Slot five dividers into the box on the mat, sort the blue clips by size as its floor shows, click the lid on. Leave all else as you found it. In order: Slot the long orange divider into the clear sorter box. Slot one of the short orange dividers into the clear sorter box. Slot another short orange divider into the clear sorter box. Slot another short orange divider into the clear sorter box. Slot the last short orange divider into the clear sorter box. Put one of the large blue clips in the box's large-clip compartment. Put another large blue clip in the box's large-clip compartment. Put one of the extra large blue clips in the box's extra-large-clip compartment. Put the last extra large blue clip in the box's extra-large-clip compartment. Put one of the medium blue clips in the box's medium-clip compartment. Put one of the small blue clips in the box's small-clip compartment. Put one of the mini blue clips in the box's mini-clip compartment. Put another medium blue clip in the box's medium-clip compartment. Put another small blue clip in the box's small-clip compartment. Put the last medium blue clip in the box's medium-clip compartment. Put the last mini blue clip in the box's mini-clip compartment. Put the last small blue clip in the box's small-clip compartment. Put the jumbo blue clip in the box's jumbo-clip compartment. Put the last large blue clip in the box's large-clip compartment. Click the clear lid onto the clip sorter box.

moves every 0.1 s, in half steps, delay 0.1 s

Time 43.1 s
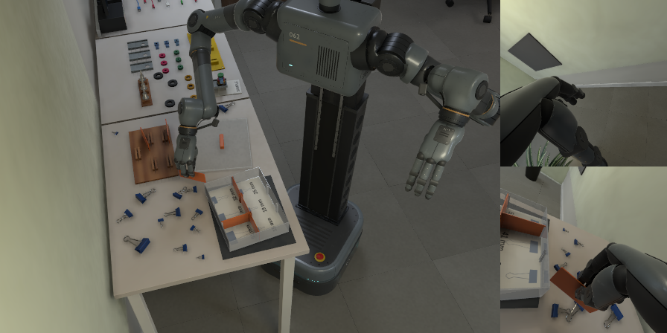C548 R447818530501600495482496402000t517540623i524555624m506553624r487542557e452743641 L599722442500600499553500585096t517513622i529394623m506393625r482393621e662732511

R584498441497442497500
R579498446497446497500
R570498453497452497500
R552500467498466499500
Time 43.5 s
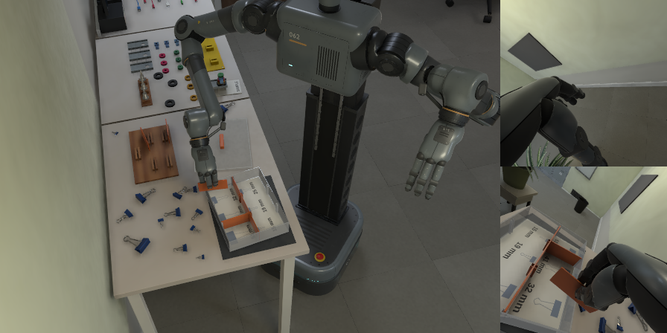C548 R465818518505600495525494403000t517540623i524555624m506553624r487542557e443740626 L599722442500600499553500585096t517513622i529394623m506393625r482393621e662732511

R534500478498478499500
R518500489501488498500
R504498495
hold
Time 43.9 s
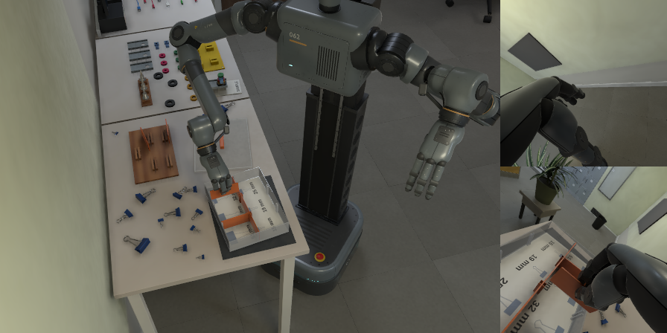C548 R474818513507600496543493410000t517540623i524555624m506553624r487542557e440740617 L599722442500600500553500585096t517513622i529394623m506393625r482393621e662732511

hold
hold
hold
R503508503496498498500
R504516506493496497500
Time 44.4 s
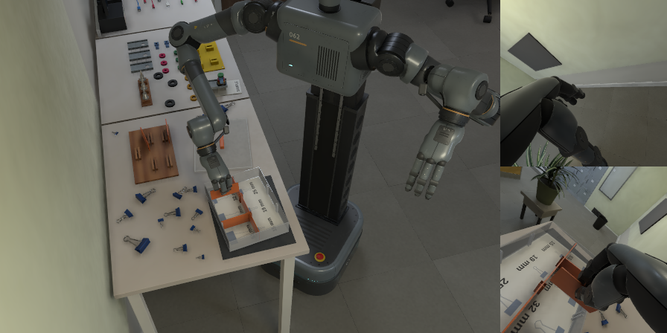C548 R473818513507600495543493410000t517540623i524555624m506553624r487542557e440740618 L599722442500600500553500585096t517513622i529394623m506393625r482393621e662732511

R502516505
R501512503498498499500
R500512500
R499512497
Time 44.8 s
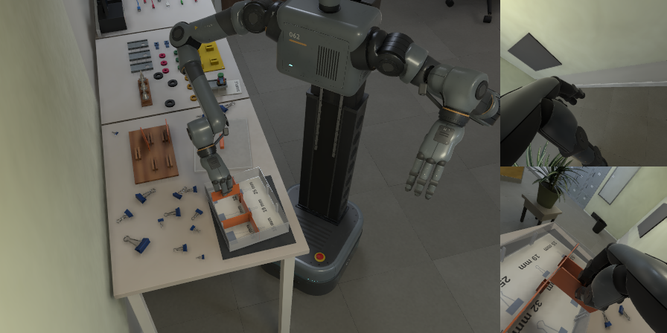C548 R474822514509599492545489411000t517540623i524555624m506553624r487542557e441741618 L599722442500600500553500585096t517513622i529394623m506393625r482393621e662732511

R500516500500500504500
R504518502499500508500
R504512502497500507500t504524489i499485493r500501499
hold
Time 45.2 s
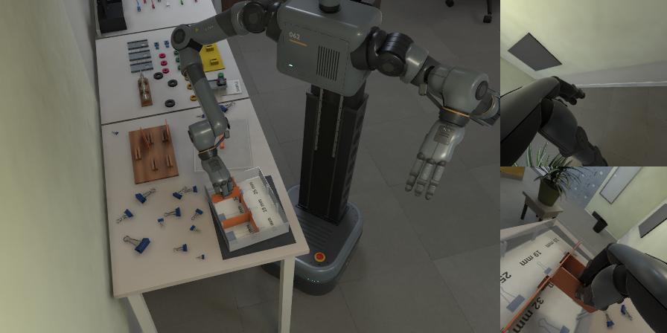C548 R474825514505600492545490411000t517540623i524555624m506553624r487542557e442744618 L599722442500600500553500585096t517513622i529394623m506393625r482393621e662732511

hold
hold
R498518499503500499500
R498534499503500497500
